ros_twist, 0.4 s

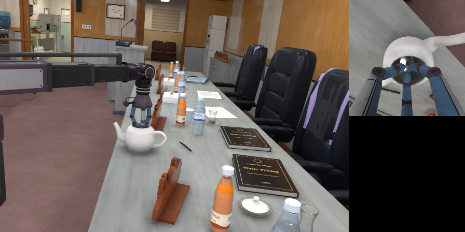R 514 -547 115, 0 0 -100, 98 18 0, 11, tips 0 -13 146, 12 7 146, -11 7 146. Camera -800 -568 547, 96 -9 -27, -7 -99 9

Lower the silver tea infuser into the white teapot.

twist: {linear: {x: 0.000, y: 0.000, z: -0.010}, angular: {x: 0.00, y: 0.00, z: 0.00}}
gripper: {position: 0.000}
thumb: {thumb_x: 0.000, thumb_y: 0.000, thumb_z: 0.000}
index: {index_x: 0.000, index_y: 0.000, index_z: 0.000}
middle: {middle_x: 0.000, middle_y: 0.000, middle_z: 0.000}
